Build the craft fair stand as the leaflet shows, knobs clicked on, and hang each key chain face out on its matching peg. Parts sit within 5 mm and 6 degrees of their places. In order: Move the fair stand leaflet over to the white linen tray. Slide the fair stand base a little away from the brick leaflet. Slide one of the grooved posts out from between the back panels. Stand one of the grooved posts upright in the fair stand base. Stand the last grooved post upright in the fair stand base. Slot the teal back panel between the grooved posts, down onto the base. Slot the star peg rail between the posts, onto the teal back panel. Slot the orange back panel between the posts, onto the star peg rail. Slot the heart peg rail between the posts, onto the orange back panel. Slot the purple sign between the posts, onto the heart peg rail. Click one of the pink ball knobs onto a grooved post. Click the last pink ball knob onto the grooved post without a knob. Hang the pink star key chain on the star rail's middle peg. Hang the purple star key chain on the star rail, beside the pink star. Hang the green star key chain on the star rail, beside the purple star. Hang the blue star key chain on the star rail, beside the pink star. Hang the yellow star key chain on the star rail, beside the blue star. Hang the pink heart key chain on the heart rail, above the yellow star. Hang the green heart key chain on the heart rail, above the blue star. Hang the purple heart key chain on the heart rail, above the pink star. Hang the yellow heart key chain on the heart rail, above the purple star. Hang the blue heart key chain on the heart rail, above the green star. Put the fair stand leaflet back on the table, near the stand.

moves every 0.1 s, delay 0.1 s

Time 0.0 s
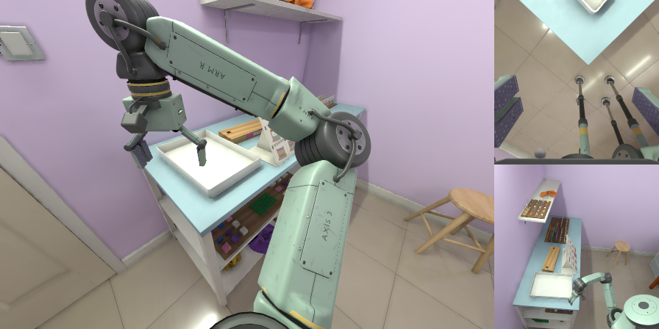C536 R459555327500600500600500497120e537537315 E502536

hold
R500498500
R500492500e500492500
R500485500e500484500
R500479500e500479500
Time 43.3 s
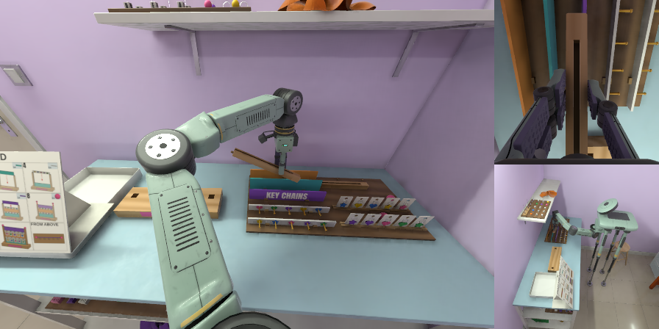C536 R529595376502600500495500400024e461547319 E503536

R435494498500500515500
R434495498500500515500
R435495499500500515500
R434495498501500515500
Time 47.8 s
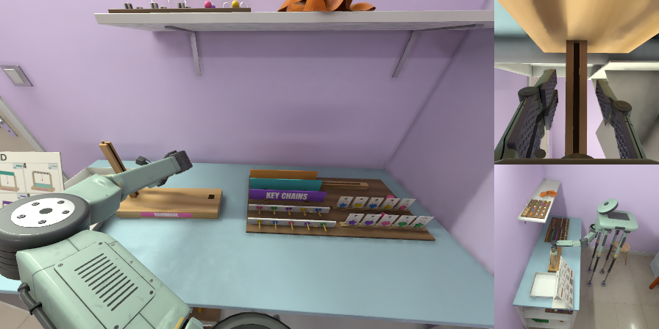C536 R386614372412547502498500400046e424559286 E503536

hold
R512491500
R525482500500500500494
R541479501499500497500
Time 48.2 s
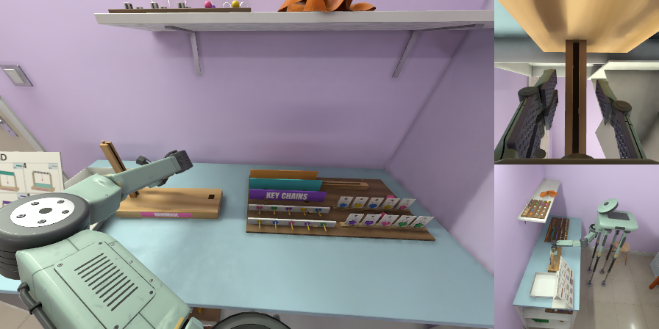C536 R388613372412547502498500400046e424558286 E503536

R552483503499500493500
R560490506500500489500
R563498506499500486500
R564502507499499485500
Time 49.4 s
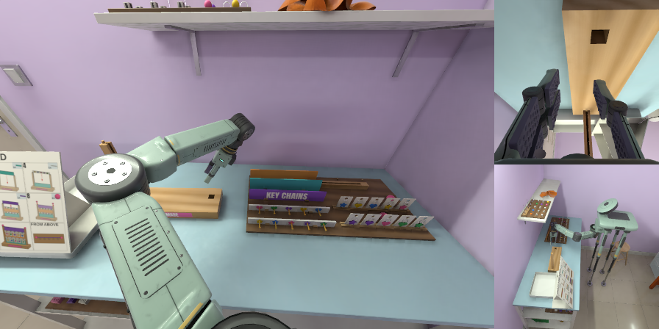C536 R466607379448585501497499400040e442552307 E503536

R565502508499500484500
R565502508499500484500
R565501507500500485500
R564501507500500485500
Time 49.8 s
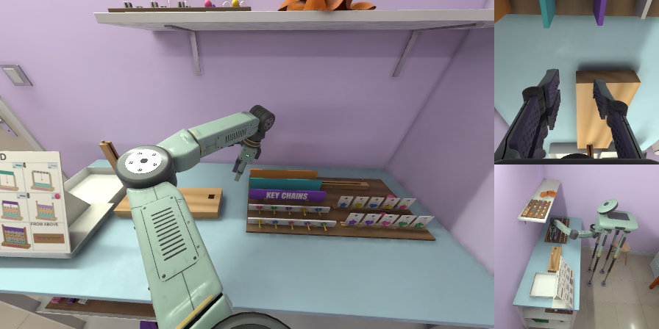C536 R495607382469595500496499400040e452555316 E503536

R564501507500500485500
R564502507500500485500
R565501508500500485500
R564501508500500485500
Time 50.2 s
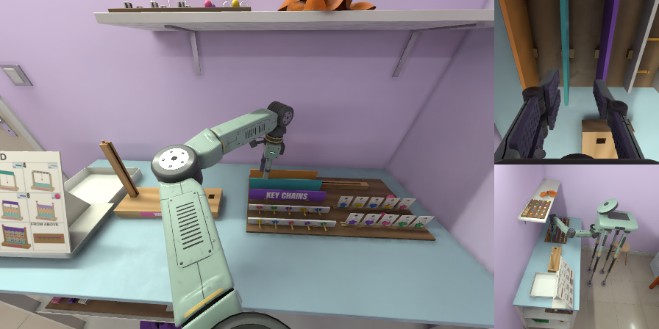C536 R523607385490600500496499400040e464559324 E503536

R564501507500501484500e528516515
R563501507500501485500e527517512
R565501508500500485500
R564501508500500485500
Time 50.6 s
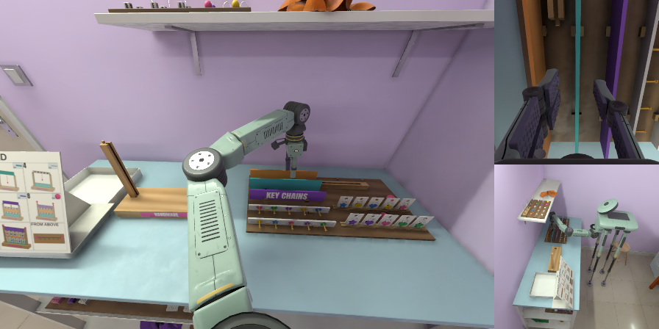C536 R555608388515599498495499400040e481566332 E503536

R564501508501500484500
R563502507501500485500
R562504507500500485500
R550514506500500488500
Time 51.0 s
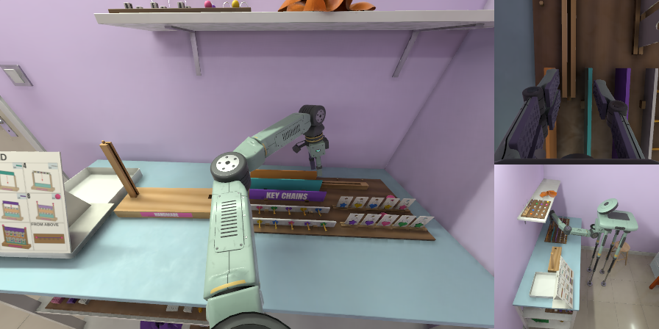C536 R580608391534594498495499400040e492570335 E503536

R536525505501500491500
R519528504501499495500
R506524502
R500514501501500499500
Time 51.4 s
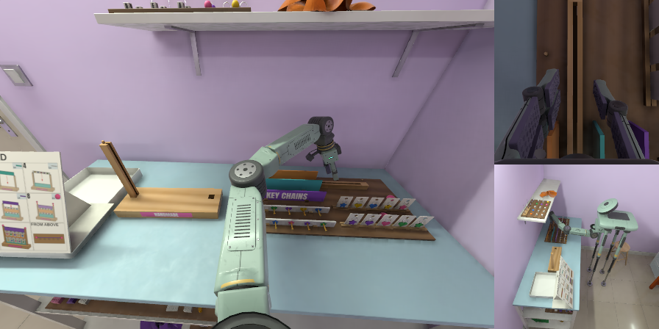C536 R597617393546589497495499400040e501578336 E503536

R499505501
hold
hold
hold
hold
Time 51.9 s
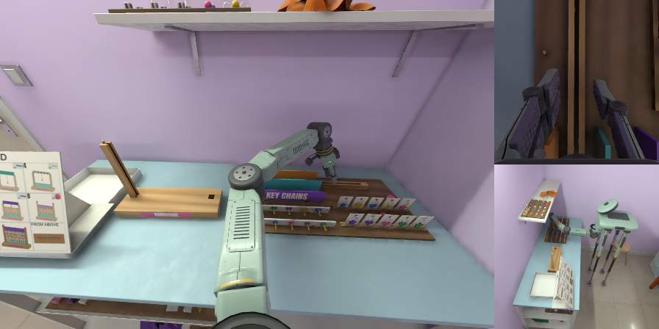C536 R597620393547588498495500400040e501580336 E503536

hold
R499500500
hold
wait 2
R501512500
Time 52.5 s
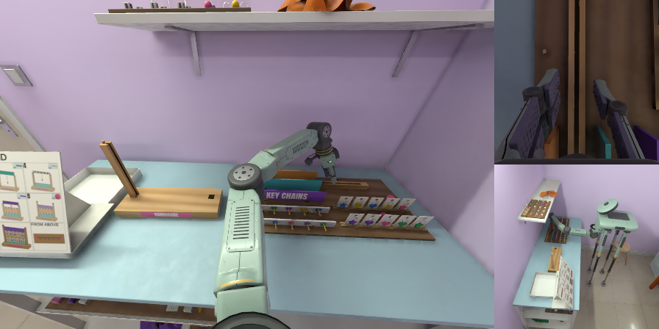C536 R597620393547588498495500400040e500580336 E503536

R501523500
R501523500
R501515500
R500508500
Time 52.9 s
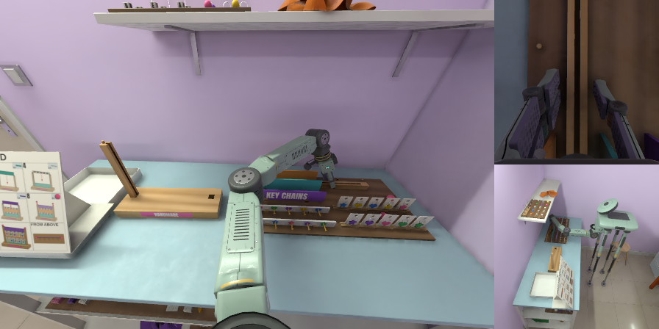C536 R597628393547588498495500400040e500583336 E503536

hold
hold
R500500500500500500472
hold
hold
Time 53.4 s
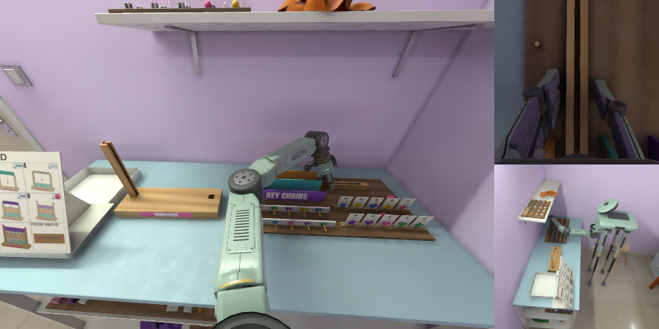C536 R597630393547588498495500400040e500585336 E503536

hold
hold
hold
hold
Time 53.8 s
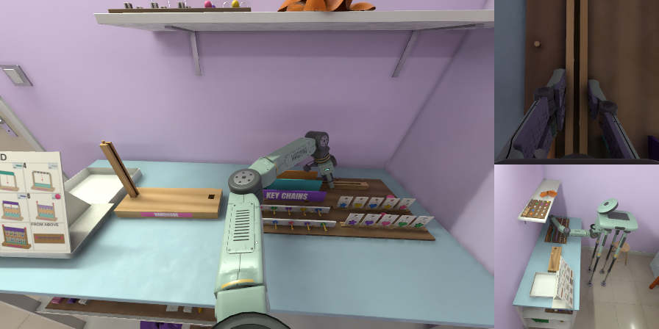C536 R597630393547588498495500400024e500585336 E503536

hold
hold
hold
R500485500
R500468500
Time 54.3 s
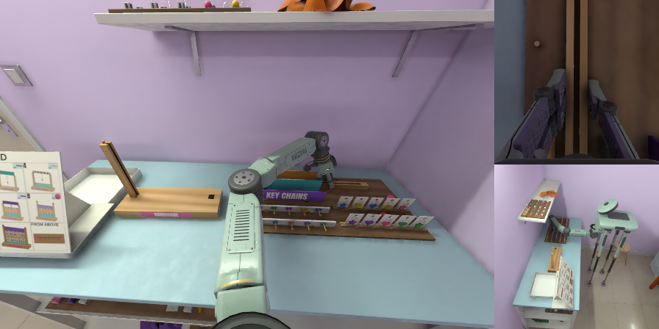C536 R597629393547588498495500400024e500585336 E503536

R498452500501501500500
R493446502502503500500
R481455507507507500500
R470469512511511499500e476491497
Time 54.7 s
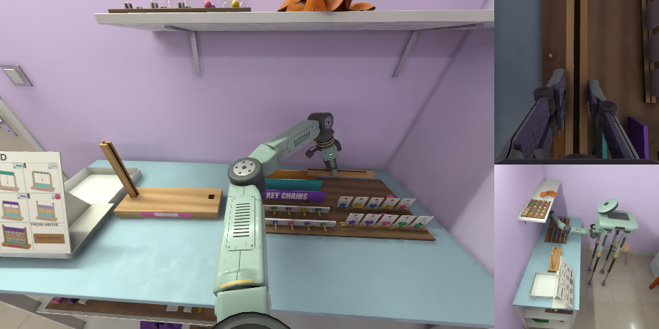C536 R595609394546589499491503400024e501575336 E503536

R460485516515515499500e466502497
R455494518517518499500
R455495517518519499500
R456494516519519499500
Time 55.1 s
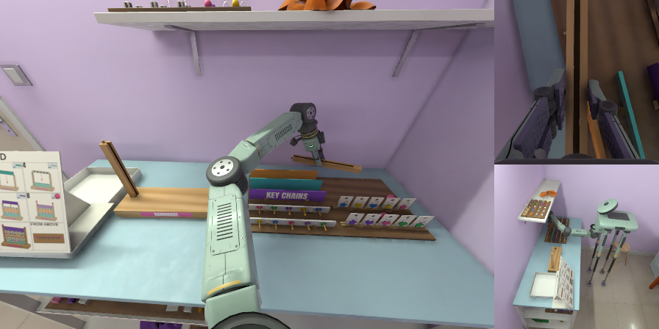C536 R574602402549587510465530411024e483574333 E503536

R459492515519519499500
R459491514519519500500
R460489512519519500500
R462488509518519499500
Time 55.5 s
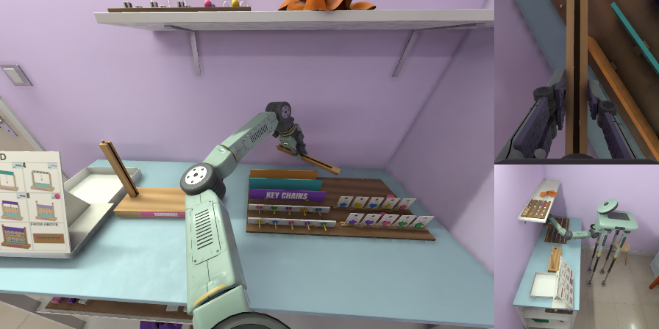C536 R558599407553582519445551433024e472576331 E503536

R462487507519519499500
R464486505519519499500
R465485502519519499500
R465485500519519499500
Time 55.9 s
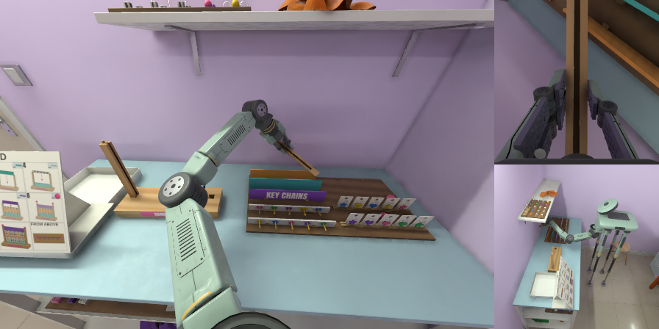C536 R542593410561575525431566469024e459580326 E503536

R465484498519519499500
R465484495519519499500
R466484492519519500500
R466484489518519500500
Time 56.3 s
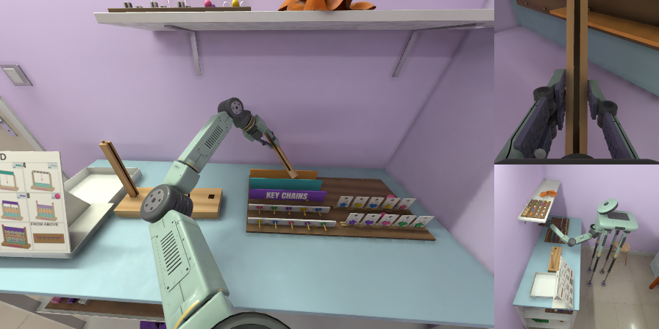C536 R527586408569567527429570509024e450585320 E503536

R464484487519519499500
R463486485519519499500
R463487482518520499500
R462487479518520500500
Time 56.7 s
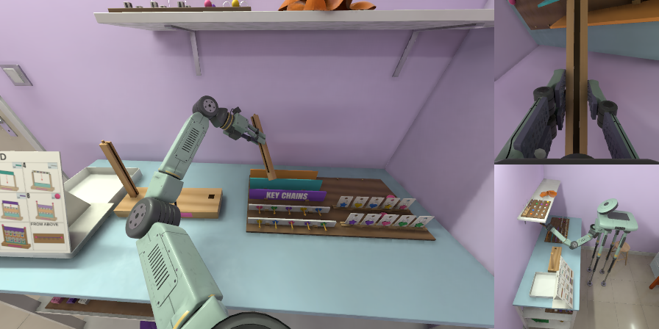C536 R508578401578557523440560553024e441590312 E503536

R462488477518519500500
R460489475519519499500
R458491474519520499500
R457493473518520500500
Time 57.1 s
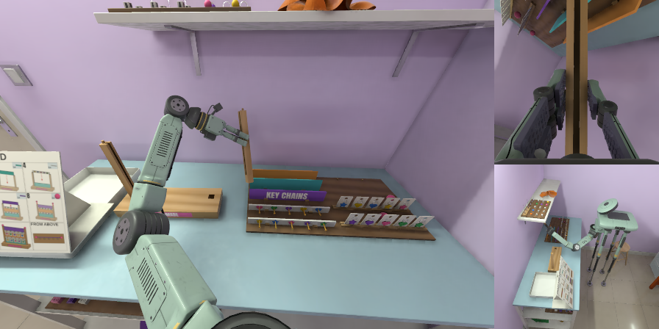C536 R493574392584552517458543580024e436593308 E503536

R456494471518519500500
R455496470518519499500e487495486
R453498469518519500500e483486482
R455502472516518500500e482479478
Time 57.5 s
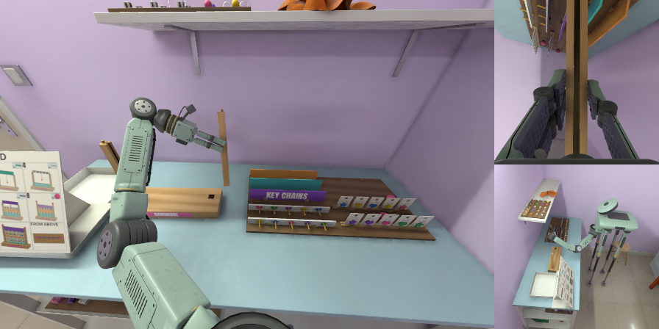C536 R473572379588547506484517597024e431593301 E503536

R466512479512514500500e485485480
R478521486508509500500e489496484
R489525493e492502487
R495523497e493501489
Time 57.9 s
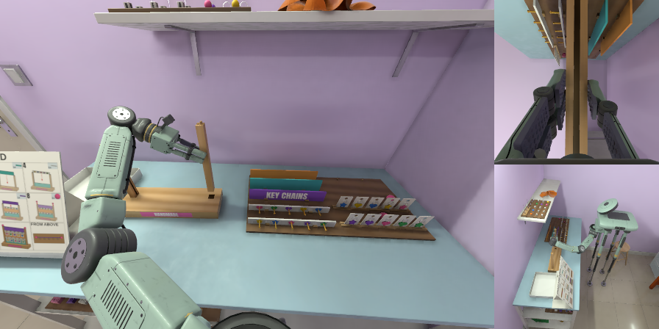C536 R460578370588547499502500600024e424588293 E503536

R499513499e496500493
R500504500
hold
hold
R500505500
